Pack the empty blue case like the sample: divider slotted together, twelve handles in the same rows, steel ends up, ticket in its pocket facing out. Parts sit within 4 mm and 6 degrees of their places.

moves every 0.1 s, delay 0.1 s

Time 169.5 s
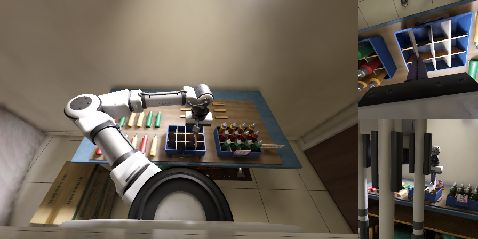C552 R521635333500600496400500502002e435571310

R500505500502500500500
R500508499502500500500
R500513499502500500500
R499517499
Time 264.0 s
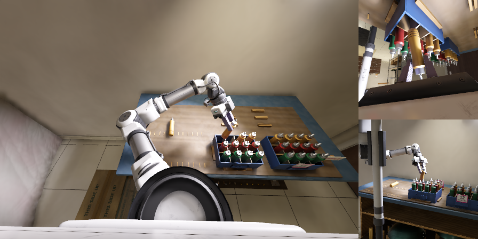C552 R565620329552567447567507574030e456604322

R511504493503507492500
hold
R499500500500500500500
hold
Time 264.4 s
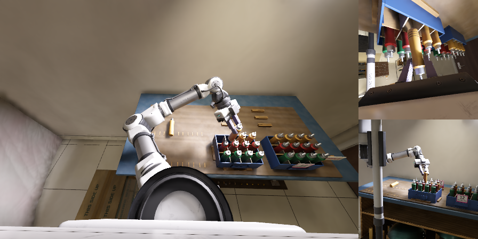C552 R568621328553565445572500569030e458607322

R500501501
R501508502
R501516502
R501524501e499510495
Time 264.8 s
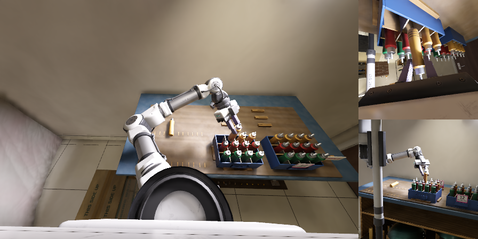C552 R568624328553565445572500569030e459609322

R500528500e499511494
R500528500e499511494
R500525500
R500519500
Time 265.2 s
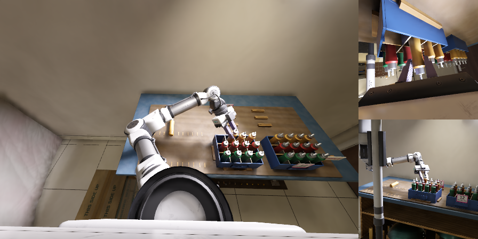C552 R568636328553565445572500569030e458614319

R500513500501500500510
R500507500
hold
hold
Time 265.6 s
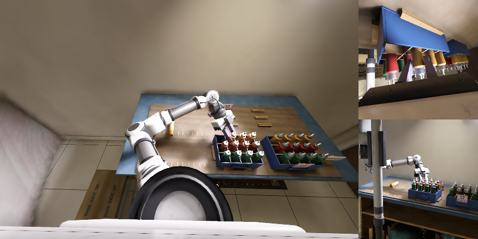C552 R568639328553565445572500569030e459615318

hold
hold
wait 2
R495494505
R490488510499499501500
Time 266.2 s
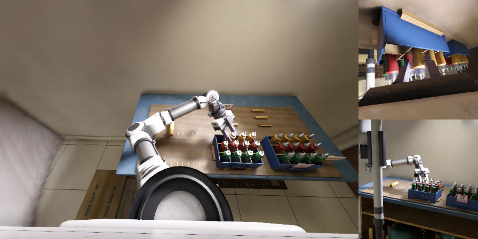C552 R568639328553565445572500569040e458615318

R483484516499497503500
R478484519497493507500e488481502
R471489521494484516500e481473500
R466496521491477524500e479468499
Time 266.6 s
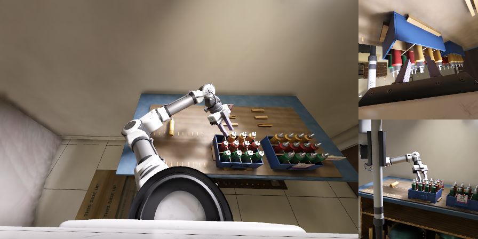C552 R560633335552567447566507574040e453607319

R462501520489473528500e479466498
R461504519489471529500e482466498
R461506518489471529500e484467497
R460507517489471529500e488468498
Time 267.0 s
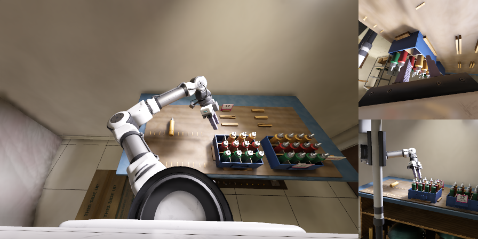C552 R544633343542579455524538589040e446594318

R460508516488472529500e492467500
R459509516488472529503
R459509516489472529500
R459509515489472529500
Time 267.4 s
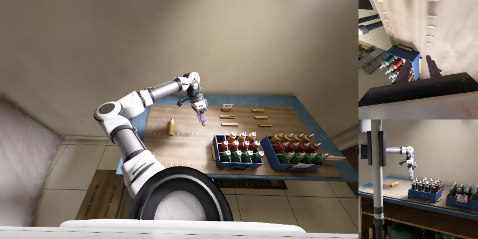C552 R527637350527585455469552580040e443582318

R459509515489471529500e504476505
R459510515489471529500e506478505
R458510514489472529500e509482507
R457511514489472529500e511487508
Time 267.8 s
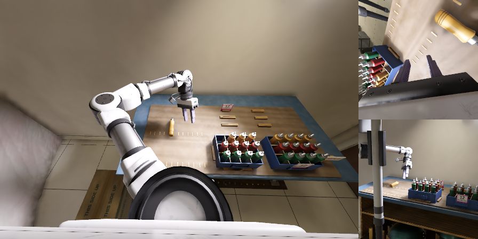C552 R510641356511585449422539549043e445574320

R456512515489472529500
R458513514490474527500
R467511511492480521500
R477508508495487514500
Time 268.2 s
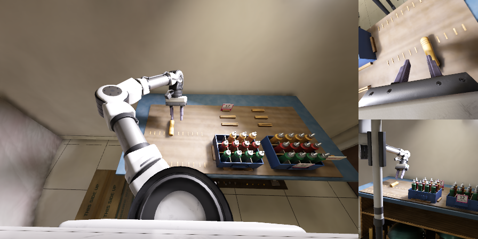C552 R492645361501579439401509510043e450572323

R488505504498494507500
hold
R500500500
R500500500500500500500
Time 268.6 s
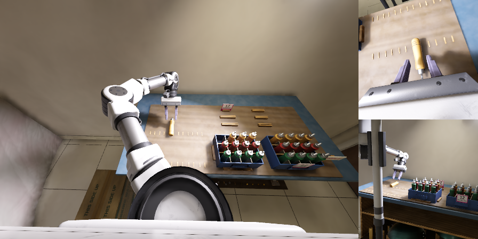C552 R488646363499577436400500501043e451573324

R500501501
R501506501
R501512501500501500500e505504504
R501519500
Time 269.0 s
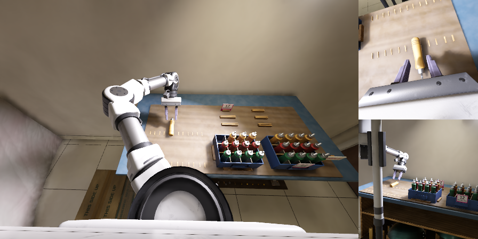C552 R488649363499577436400500501043e452574324

R501522500
R500521500
R500517500500500500475
R500510500
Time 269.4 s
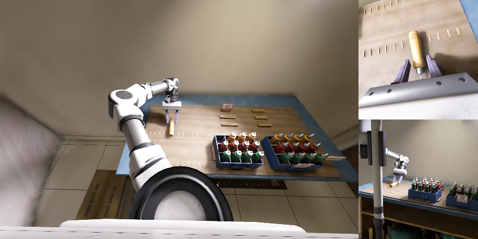C552 R488658363499577436400500502043e453580325

hold
hold
hold
hold
R500498500
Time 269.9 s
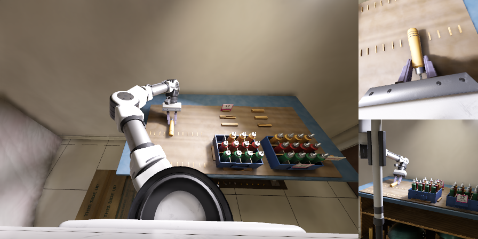C552 R488659363498577436400499502029e453580325

R500491500501502498500
R502482499502505495500
R509473496505512488500
R518469492508520480500e482480487
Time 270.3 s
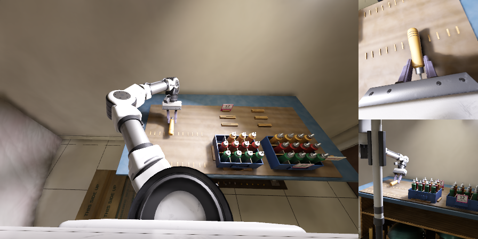C552 R490652362500579439401507510029e450577323

R528468488510526474500e480485485
R535470484510529471500e482493486
R539473482510529470500e482502485
R541475480511529470500e485506487
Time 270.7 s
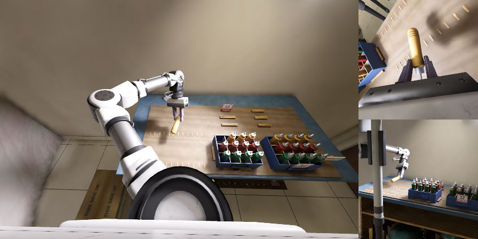C552 R503641357510586450422538550029e442573317

R542476480511529470500e487513489
R542476479511529470500e491516492
R543476479510529470500
R542479478510529470500
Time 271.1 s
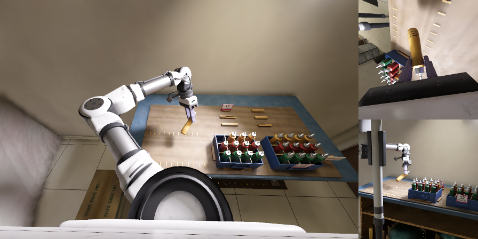C552 R521630348527586456470551581029e438578314

R543479478511529470500e503529500
R542481477511529470500e507530502
R541483477511530470500e511532504
R540486477511529470500e514534505
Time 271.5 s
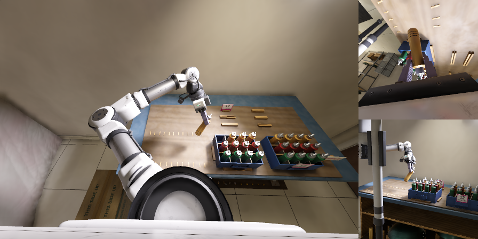C552 R538622339543578455527537589029e441591314

R539490476511529471500e518535506
R536495477510527472500e520535505
R529502481508521478500
R519506487505514485500
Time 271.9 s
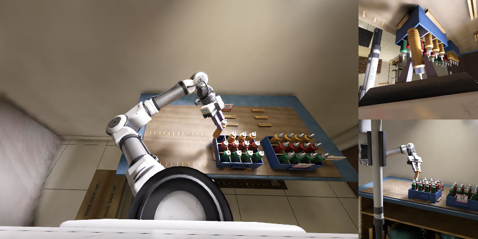C552 R553620330552567447567507574029e448605316

R509505494503507493500
hold
hold
R500500500500500500500
R500501500
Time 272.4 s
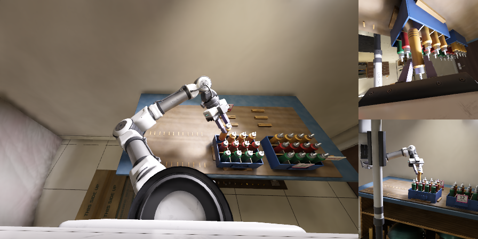C552 R556621328553565445572500570029e450608316

R500508500
R500516500
R500524500
R500528501500500500500e500512493
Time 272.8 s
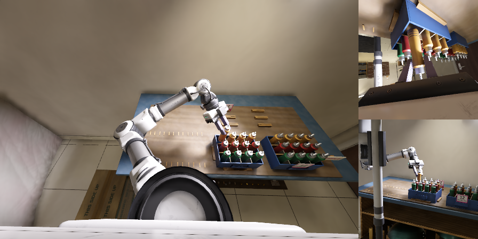C552 R556627328553565445572500570029e450611315

R500528500e499511493
R500525500e500510494
R500519500e500509495
R500513500500500500510e500505497
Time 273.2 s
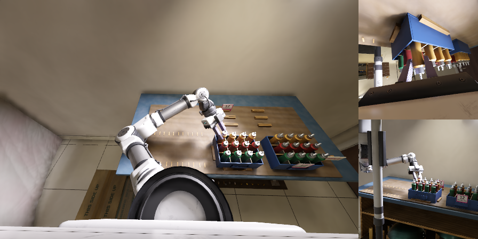C552 R556638328553565445572500570029e450616312

hold
hold
hold
hold
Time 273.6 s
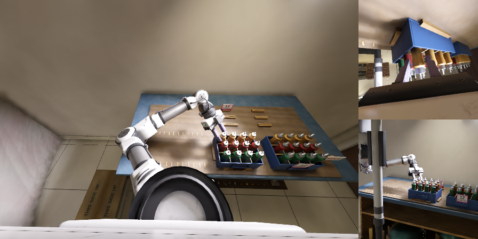C552 R556639328553565445572500570039e450616312

hold
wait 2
R496495505
R492490510
R489485516501499501500
